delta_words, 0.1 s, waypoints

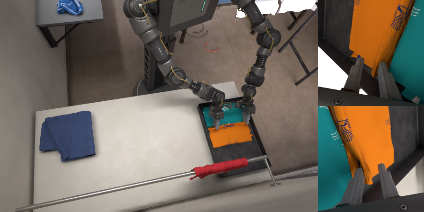R 448 1234 413, 13 73 -67, 15 -68 -71, 26. L 650 1234 453, 14 73 -67, -15 69 71, 25. Base. Camera 2089, 6 91 40, 100 -7 0

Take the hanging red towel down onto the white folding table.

R up 30 away 20 tipaway 0 open 4 L up 30 away 20 tipaway 0 open 4 B500500500
